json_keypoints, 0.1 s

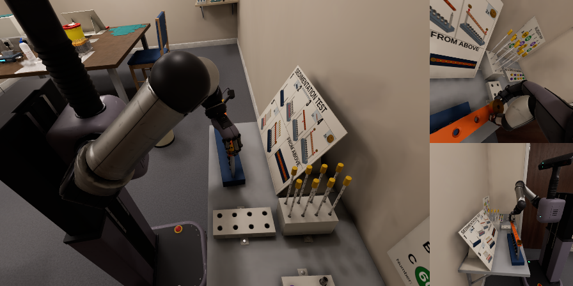R 385 7 972, 0 0 -100, 41 -91 0, 21, tips 10 22 104, 20 56 105, 5 56 105, -8 36 47. Base. Camera 310 -466 1437, 4 74 -67, 99 -14 -9
{"arm": {"points": [385.7, 7.1, 1091.7, 376.7, 25.5, 971.7, 393.4, -11.9, 971.7], "thumb": [10.3, 22.5, 104.2], "index": [20.3, 55.8, 105.5], "middle": [5.5, 56.2, 105.2], "ring": [-8.2, 36.0, 46.9]}, "base": [0.0, 0.0, 0.000]}

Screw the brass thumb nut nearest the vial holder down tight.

{"arm": {"points": [385.1, 6.7, 1092.2, 381.0, 18.8, 972.2, 387.7, -5.8, 972.2], "thumb": [20.4, 56.7, 88.2], "index": [16.9, 35.5, 97.5], "middle": [4.9, 40.4, 97.9], "ring": [-8.2, 35.5, 47.2]}, "base": [-0.2, 0.2, 0.000]}
